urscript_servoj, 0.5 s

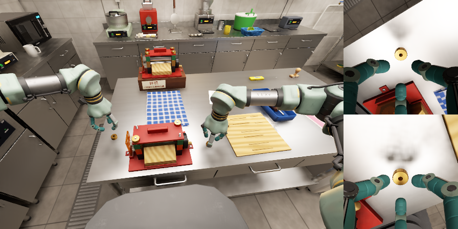R joints 90 48 -103 114 -124 93 9, 447 -232 50, 0 0 -100, -87 -50 1, 37, tips 0 -27 146, 23 13 146, -23 14 146. L joints 99 37 -110 89 -109 90 24, 547 228 94, -1 0 -100, 100 2 -1, 38, tips 0 27 147, 23 -14 146, -23 -13 147. Torso joints 383. Base. Head -7 45. Camera 107 -10 571, 70 -9 -71, -12 -99 0
servoj([1.5669, 0.8348, -1.7993, 1.9813, -2.1559, 1.6293, 0.1485]) # right
rq_move(188) # right
set_thumb([0.000, -0.027, 0.146]) # right
set_index([0.023, 0.013, 0.146]) # right
set_middle([-0.023, 0.014, 0.146]) # right
servoj([1.7329, 0.6523, -1.9192, 1.5588, -1.8991, 1.5780, 0.4242]) # left
rq_move(188) # left
set_thumb([0.000, 0.027, 0.147]) # left
set_index([0.023, -0.014, 0.146]) # left
set_middle([-0.023, -0.013, 0.147]) # left
set_torso([0.383])
set_base([0.000, 0.000, 0.0000])
set_head([-0.1211, 0.7785])

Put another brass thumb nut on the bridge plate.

servoj([1.5673, 0.8356, -1.7989, 1.9827, -2.1562, 1.6300, 0.1499]) # right
set_thumb([0.000, -0.026, 0.146]) # right
servoj([1.6456, 0.6433, -1.9221, 1.5373, -1.9324, 1.5029, 0.4589]) # left
set_index([0.023, -0.013, 0.146]) # left
set_middle([-0.023, -0.013, 0.146]) # left
set_base([0.000, 0.000, 0.0002])
